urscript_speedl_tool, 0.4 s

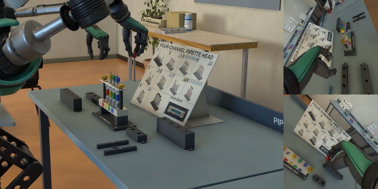R -26 267 1686, 1 100 1, 83 -1 56, 10, tips 15 32 125, 24 57 126, 6 57 126, -10 41 62, -21 40 56. L -188 327 1959, 0 100 0, -82 0 57, 37, tips 15 -21 124, 24 -73 125, 6 -73 125, -10 -40 66, -21 -39 60. Base. Camera 548, 0 24 97, 100 0 0

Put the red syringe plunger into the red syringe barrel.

speedl(in_tool([0.210, -0.036, -0.092, 0.00, 0.01, -0.17]), a=5) # right
rq_move(255) # right
set_thumb([0.000, 0.000, 0.000]) # right
set_index([0.000, 0.000, 0.000]) # right
set_middle([0.000, 0.000, 0.000]) # right
set_ring([0.000, 0.000, 0.000]) # right
set_little([0.000, 0.000, 0.000]) # right
speedl(in_tool([0.000, 0.000, 0.000, 0.00, 0.00, 0.00]), a=5) # left
rq_move(157) # left
set_thumb([0.000, 0.000, 0.000]) # left
set_index([0.000, 0.000, 0.000]) # left
set_middle([0.000, 0.000, 0.000]) # left
set_ring([0.000, 0.000, 0.000]) # left
set_little([0.000, 0.000, 0.000]) # left
set_base([0.000, 0.000, 0.000])
